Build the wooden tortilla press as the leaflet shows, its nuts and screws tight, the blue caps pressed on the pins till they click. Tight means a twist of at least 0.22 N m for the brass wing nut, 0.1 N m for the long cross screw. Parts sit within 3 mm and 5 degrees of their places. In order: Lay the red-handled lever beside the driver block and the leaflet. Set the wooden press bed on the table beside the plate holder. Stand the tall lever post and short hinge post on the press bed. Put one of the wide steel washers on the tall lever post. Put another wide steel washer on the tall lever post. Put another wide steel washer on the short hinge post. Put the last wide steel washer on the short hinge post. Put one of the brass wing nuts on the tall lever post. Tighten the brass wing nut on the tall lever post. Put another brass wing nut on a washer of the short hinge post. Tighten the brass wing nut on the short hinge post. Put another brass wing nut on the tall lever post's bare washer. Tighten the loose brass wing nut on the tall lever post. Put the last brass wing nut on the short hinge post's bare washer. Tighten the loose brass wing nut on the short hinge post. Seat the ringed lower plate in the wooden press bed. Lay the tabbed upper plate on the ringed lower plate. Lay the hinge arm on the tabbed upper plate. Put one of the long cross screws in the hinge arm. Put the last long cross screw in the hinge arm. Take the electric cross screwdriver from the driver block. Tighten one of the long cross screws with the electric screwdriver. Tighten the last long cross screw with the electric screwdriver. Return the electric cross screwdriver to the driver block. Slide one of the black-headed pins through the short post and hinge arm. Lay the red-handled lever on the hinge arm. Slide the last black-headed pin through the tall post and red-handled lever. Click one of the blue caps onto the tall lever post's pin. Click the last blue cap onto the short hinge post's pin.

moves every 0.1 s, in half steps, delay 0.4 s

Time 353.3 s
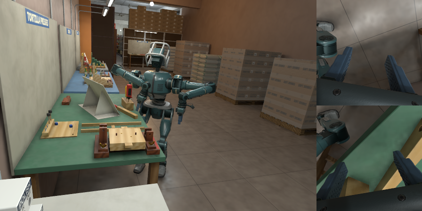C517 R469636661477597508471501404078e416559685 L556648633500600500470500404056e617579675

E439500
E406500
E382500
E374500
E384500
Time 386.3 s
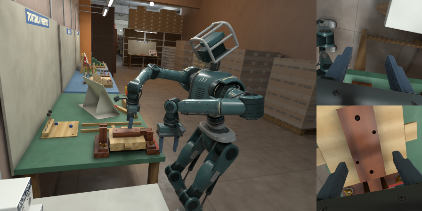C517 R467612516490599513475485596076e493543581 L521616456500600500403500475056e587546425

B481466555
B480464558
B480463559
B481464557
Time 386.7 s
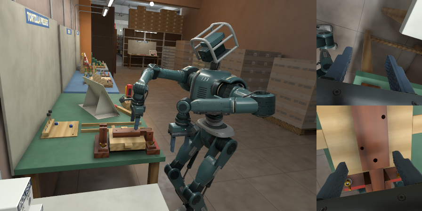C517 R476612514489599511464485592076e493543581 L536616460500600500407500464056e603546436

B481465556
B483468551
B484471546
B487477538
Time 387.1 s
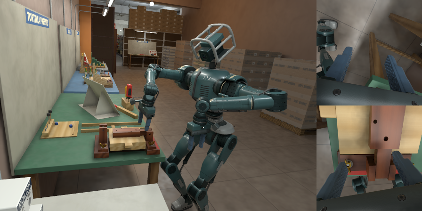C517 R489612512487599509449485585076e494543581 L557616469500600500414500448056e627546457

B489482530
B493487521
B496493510
B500497505
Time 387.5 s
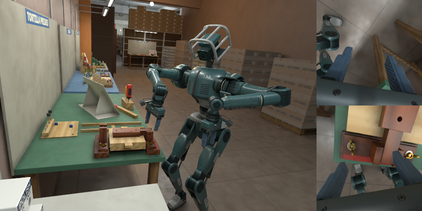C517 R499612512485599507437485576076e495543581 L573616480500600500423500436056e646546479

B502495508
B504489516
B506483524
B508478532
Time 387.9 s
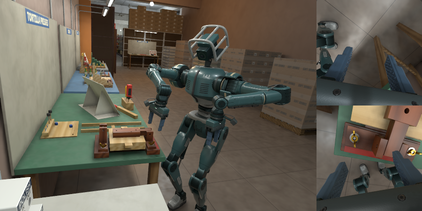C517 R503612513485599506433485573076e495543582 L579616485500600500427500432056e652546490

B510473539
B511469544
B512467547
B513466550
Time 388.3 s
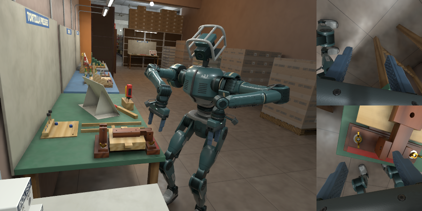C517 R504612510485599505429485569076e493543579 L580616486500600500430500428056e653546494

B514465552
B514465552
B514465551
B513467548
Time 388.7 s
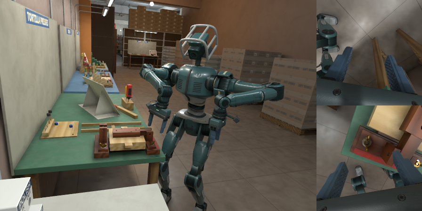C517 R505612505484599503420485559076e485543572 L584616492500600500441500420056e655546508

B511470544
B510473540
B508477533
B507482526
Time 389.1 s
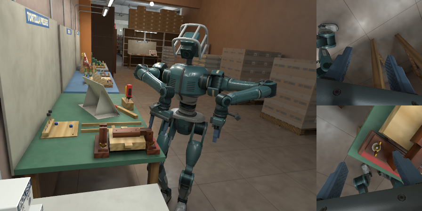C517 R507612499484599501412485546076e477543562 L587616498500600500454500411056e655546525

B505487519
B502493510
hold
hold
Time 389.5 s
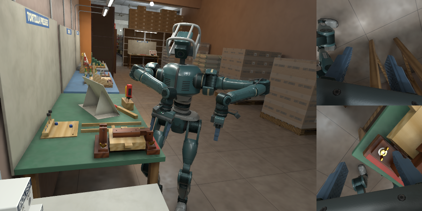C517 R509612494484599499408485536076e472543554 L589616503500600500464500407056e653546539

hold
hold
hold
hold
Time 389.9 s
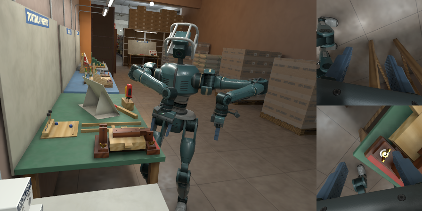C517 R510612494484599499407485533076e471543551 L590616504500600500466500406056e652546543

E494500
E472500
E439500
E405500
E381500
E374500
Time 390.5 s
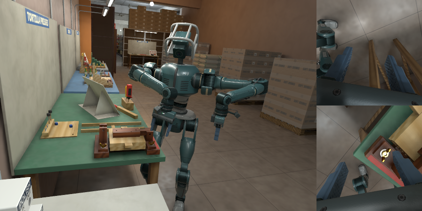C517 R510612494484599499407485533076e471543551 L590616504500600500466500406056e652546542

E384500
E410500
E445500
hold
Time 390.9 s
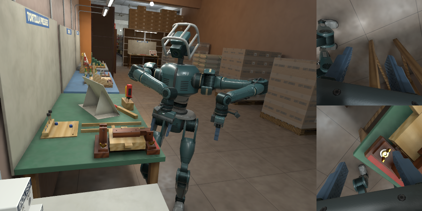C517 R510612494484599499407485533076e471543551 L590616504500600500466500406056e652546542

hold
hold
hold
hold
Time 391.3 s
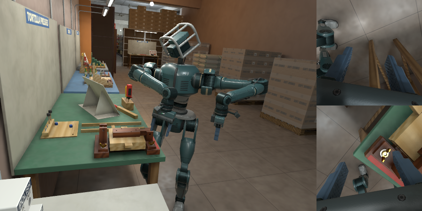C517 R510612494484599499407485533076e471543551 L590616504500600500466500406056e652546542

hold
R486496506499502502460
R467492512499506502460
R439486518496510503460
R419484526495512506463
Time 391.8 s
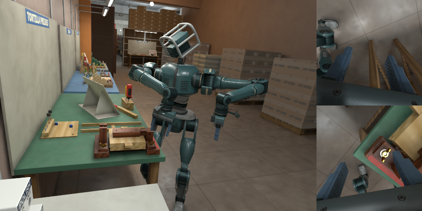C517 R510612494484599499407485533076e471543551 L590616504500600500466500406056e652546542

R406480531495514506500
R400478532495516506500
R395476534494516508500
R397480535494516508500
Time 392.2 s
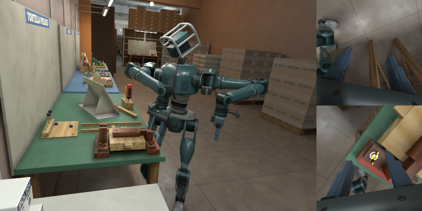C517 R500610497482598498409484538048e464540553 L590616504500600500466500406056e652546542

R395484534495516506500
R397488535493516505500
R398492533492516507500e441486558
R396496532492516507500e446492558
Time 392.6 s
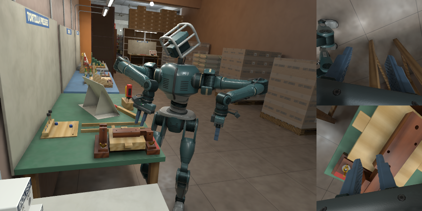C517 R479605504476597495415482549024e447534562 L590616504500600500466500406056e652546542

R398498533493516505500e447500560
R397500535493516505500e450502562
R392500535492516507500e454504564
R395500534492516507500e458508564
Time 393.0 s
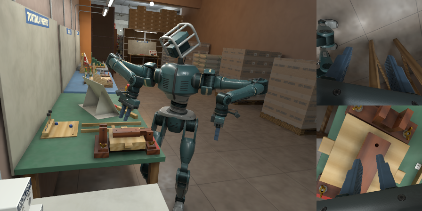C517 R456603511471595492422481560024e432531574 L590616504500600500466500406056e652546542

R395500534492514507500e463512564
R395500534492514507500e466512566
R395498534490516506500e469516565
R398498533490516506500e470530563
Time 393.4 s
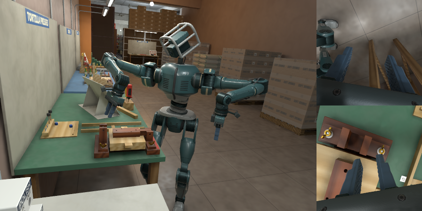C517 R433603518466594490431482570024e421532588 L590616504500600500466500406056e652546542

R396500532491514504500e475534559
R393502533490516506500
R395506534490516506500
R400514534490514506500
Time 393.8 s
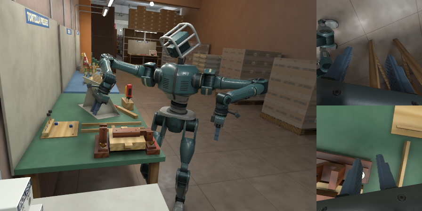C517 R411602526461591488440485578024e413535602 L590616504500600500466500406056e652547542

R398524533490514506500
R400532532488514505500
R401536531488514505500
R403538531488514505500
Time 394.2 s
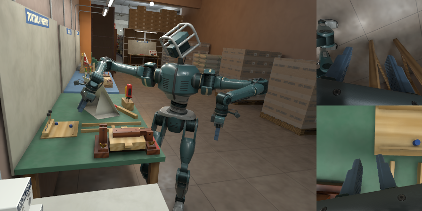C517 R388603533456589486450488586024e409541614 L590616504500600500466500406056e652547542

R401540531488514505500
R405540528488514505500
R416544520491512504500
R427548510494508504500
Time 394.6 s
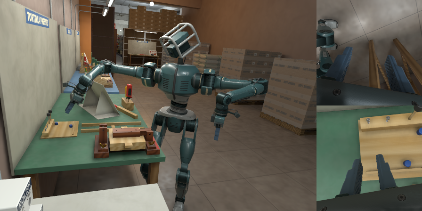C517 R367610540451586484459494591024e407546621 L590616504500600500466500406056e652547542

R451542500
R471532496497502501500
R489516495
hold
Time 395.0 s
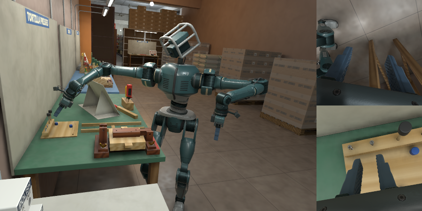C517 R347619546447583483468499595024e407551621 L590616504500600500466500406056e652547542

R501500498
hold
R498504499
R495514497
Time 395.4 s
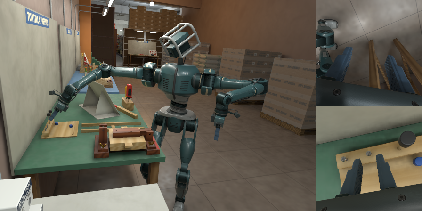C517 R342625545447583482469500595024e407553616 L590616504500600500466500406056e652547542

R488526494
R480540490
R476546490
R479538492
R487524495
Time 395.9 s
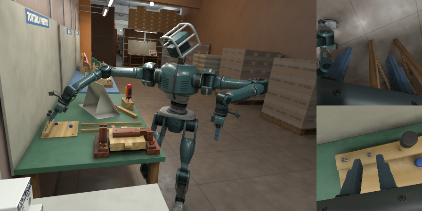C517 R341627545446583482469500595024e407554615 L590616504500600500466500406056e652547542

R495510497
R498504499
hold
R499500502500500500484
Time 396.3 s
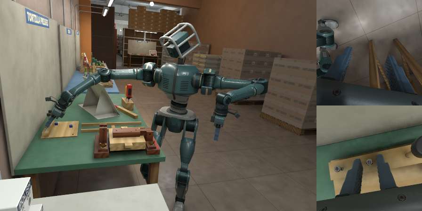C517 R337635543447583482469500595024e409559607 L589616504500600500466500406056e652547542

hold
hold
hold
R500498500
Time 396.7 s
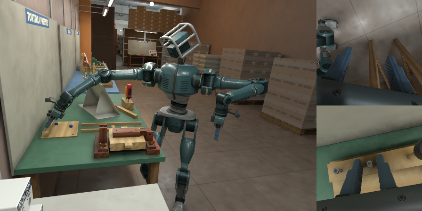C517 R336636543446583482469500595024e410560606 L590616504500600500466500406056e652547542

R500490500
R500482500500500500497
R500466500
R501452498
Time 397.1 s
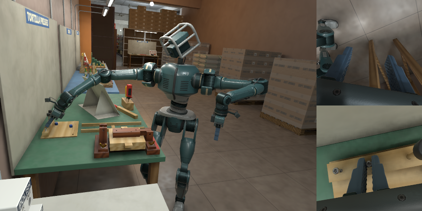C517 R336636543447583482469500595010e410560606 L590616504500600500466500406056e652547542

R500450500
R500460500
R500478500
R500492500
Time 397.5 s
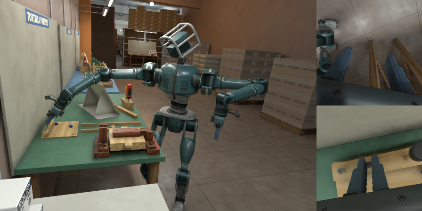C517 R336631543446583482469500595010e409558607 L589616504500600500466500406056e652547542

hold
hold
R513490496501494498500
R530478490501488498500
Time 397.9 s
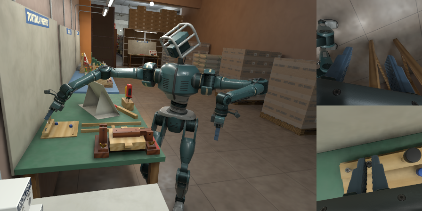C517 R336624543446583482469500595010e408555610 L590616504500600500466500406056e652547542

R552462486504480497500
R572450483505474496500e494474542
R585440478505470494500e497470541
R590438478506466492500
R593438476506464492500
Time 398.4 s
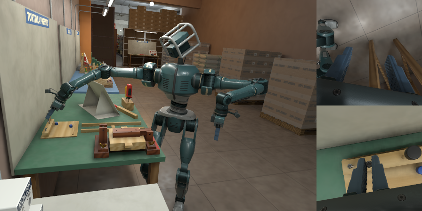C517 R339622542448583480465500594010e408554613 L589616504500600500466500406056e652547542

R595444477505464494500
R599460477505466496500
R605474475503466495500
R608488472503466495500
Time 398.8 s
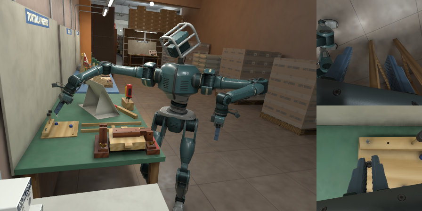C517 R356610538456586473446498584010e407548621 L590616504500600500466500406056e652546542

R610496473502464496500
R613500472500464496500e502488492
R612502474500466496500e502488487
R613500472499466497500e502492479
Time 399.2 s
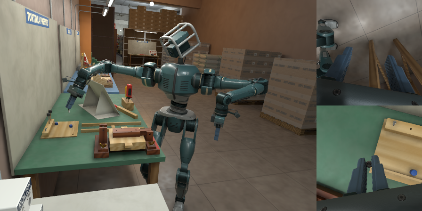C517 R377600532467588466426498567010e407547626 L590616504500600500466500406056e652546542

R613502472496464498500e502492479
R611498471496464498500
R612498474496464498500
R615500473494466499500
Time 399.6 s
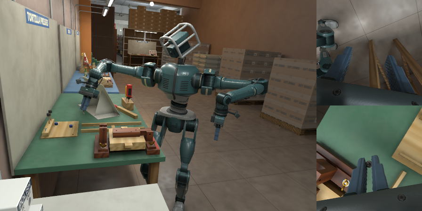C517 R401600527479589460411500546010e407545624 L590616504500600500466500406056e652547542

R612500474494466499500
R613498472493466501500
R610500473491466500500e514484451
R610500473490466502500
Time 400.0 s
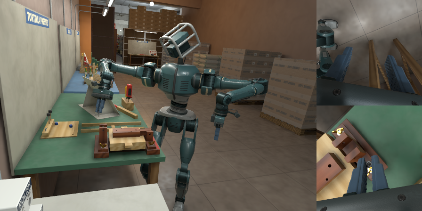C517 R425600521491588454402502521010e408544618 L590616504500600500466500406056e652547542

R605504475490468502500
R587520479493474501500
R564534485494482499500
R536536491496490498500
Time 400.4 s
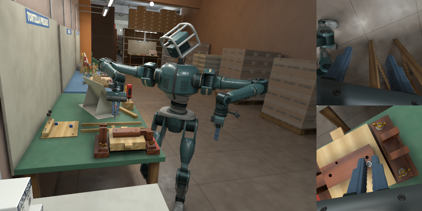C517 R450600515504586448400502496010e410541608 L590616504500600500466500406056e652547542

R513532497498496499500
R503520499500498500500
R500508500
hold
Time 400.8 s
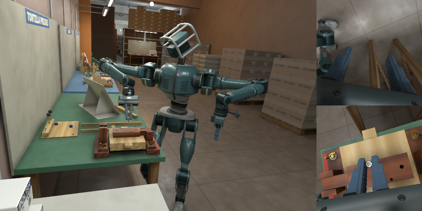C517 R469604510513583445403500477010e414542597 L590616504500600500466500406056e652547542

hold
R502508501
R504516502
R504518502
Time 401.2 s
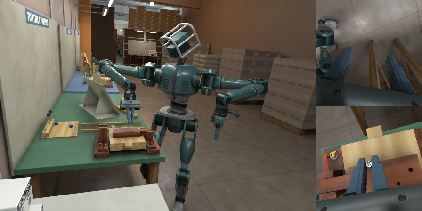C517 R470608510514582445403500475010e414544595 L590616504500600500466500406056e652547542

R504516500e500500496
hold
R502504501
hold
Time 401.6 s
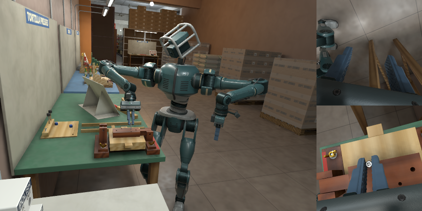C517 R471611510515582445403500475010e414545595 L590616504500600500466500406056e652547542

R500500500
hold
R501504498
R501510498
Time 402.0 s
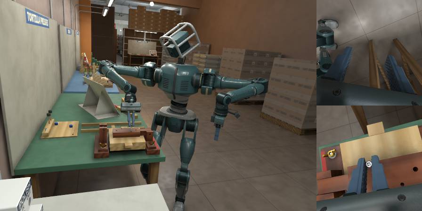C517 R471612510514582445403500475010e414545594 L590616504500600500466500406056e652546542

R501510498
R500508500498500499500
R500510500
R500512500
R500512500
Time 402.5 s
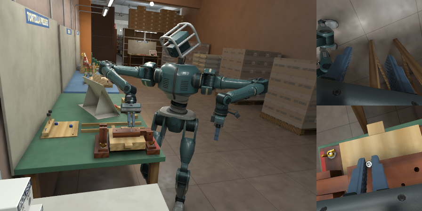C517 R472614510514583445403500475010e415545593 L590616504500600500466500406056e652546542

R502510501
R500510500
R500512500
R500512500
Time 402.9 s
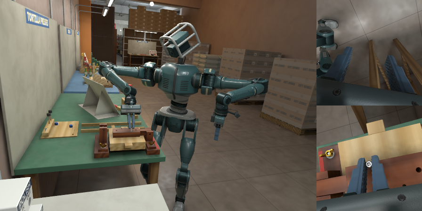C517 R472616510515582445403500475010e414547593 L590616504500600500466500406056e652546542

R500512500
hold
R500502500
hold
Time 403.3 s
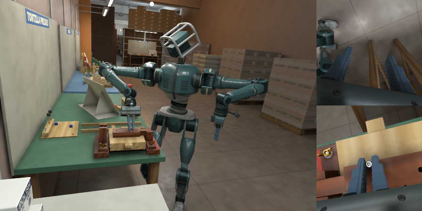C517 R472618510515582445403500475010e415548593 L590616504500600500466500406056e652546542

hold
R500500500500502500508
hold
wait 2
R500496500
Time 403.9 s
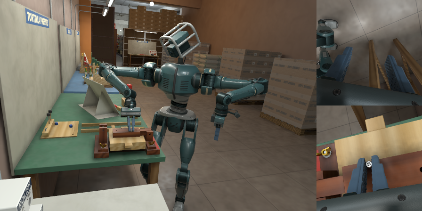C517 R472619510515582445403500475010e415549593 L590616504500600500466500406056e652546542

R500486500
R500470500
R500456500e502470505
R502456501e502470505
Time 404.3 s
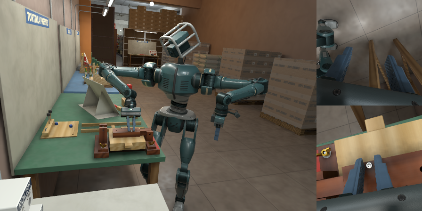C517 R472619510514582445403500476018e415549592 L590616504500600500466500406056e652546542

R502464501
R492476503502500501506
R478488504502504501500
R455498509502510501500
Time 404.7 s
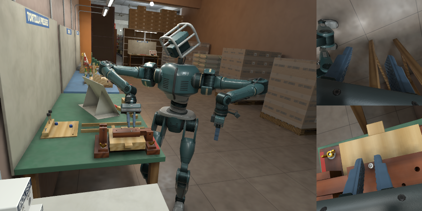C517 R472612510514582444403500476018e415546593 L590616504500600500466500406056e652546542

R429502516503516499500
R409500521503520499500
R398500524504524500500e479508563
R393502524504524500500e483502563
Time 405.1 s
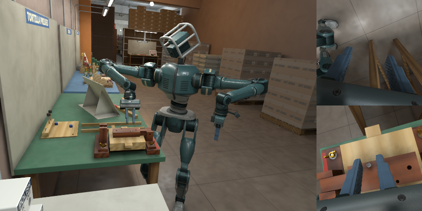C517 R469608511513583445403500478024e414543596 L590616504500600500466500406056e652546542

R393502524503524499500
R392502526503524499500
R391500525504524502500
R391500525504526502500
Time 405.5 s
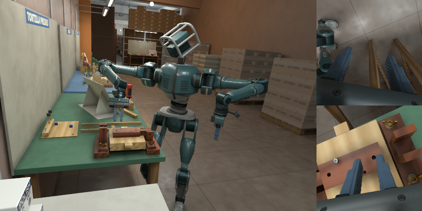C517 R449608516505584446400501493024e410545607 L589616504500600500466500406056e652546542

R393500524502526501500
R393500524500526500500
R391500525500524500500e500504531
R393500524500524500500
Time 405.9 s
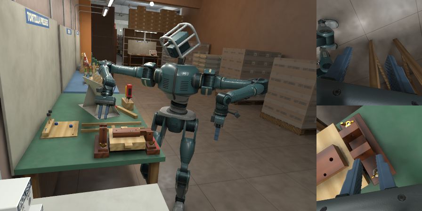C517 R425608521495585448401501511024e407547620 L590616504500600500466500406056e652547542

R393500524499524502500
R392504526499524502500
R392508526499526502500
R393516524499526502500
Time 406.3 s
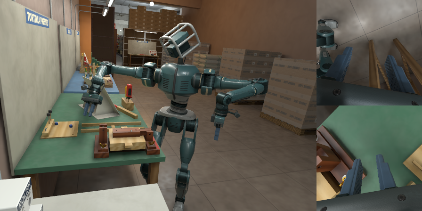C517 R402608526485585450404501529024e407550628 L590616504500600500466500406056e652546542

R394522522496526503500
R397528522496524503500
R401532522496524503500e502496479
R407538515496522503500e499500466
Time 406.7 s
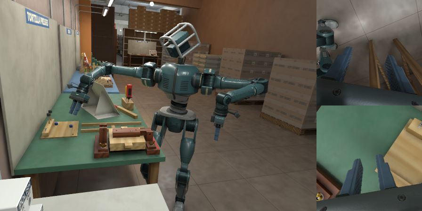C517 R379610532476585453411500546024e407551631 L590616504500600500466500406056e652546542

R419542504496516503500
R439546496499512502500
R465538489
R484526487
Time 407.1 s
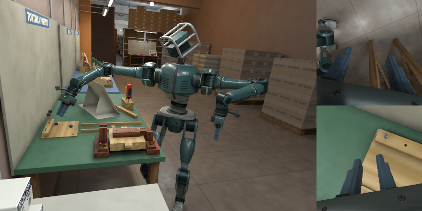C517 R357616537466583456421500561024e407552628 L590616504500600500466500406056e652546542

hold
hold
hold
hold
